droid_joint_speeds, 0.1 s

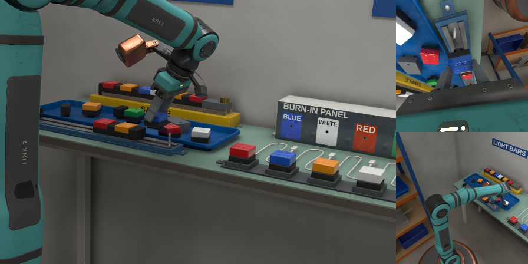R joints 11 -2 112 28 76 -106, 615 0 90, 2 47 -88, -100 5 1, 45. Camera -712 -676 453, 89 37 -26, 40 -92 5

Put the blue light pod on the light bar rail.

[0.00, 0.05, 0.11, 0.02, -0.14, -0.08, 0.68]
